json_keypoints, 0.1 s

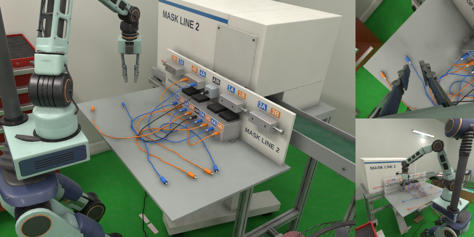R 420 274 148, 4 8 -100, 89 -45 0, 30. Base. Camera -151 -991 696, 48 73 -48, 85 -53 5
{"arm": {"points": [415.0, 264.1, 267.9, 397.6, 285.1, 148.4, 442.7, 262.5, 148.5]}, "base": [0.0, 0.0, 0.000]}

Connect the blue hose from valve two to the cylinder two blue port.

{"arm": {"points": [402.8, 271.2, 236.4, 382.5, 289.3, 116.8, 430.5, 273.8, 117.0]}, "base": [-0.1, 0.0, 0.000]}
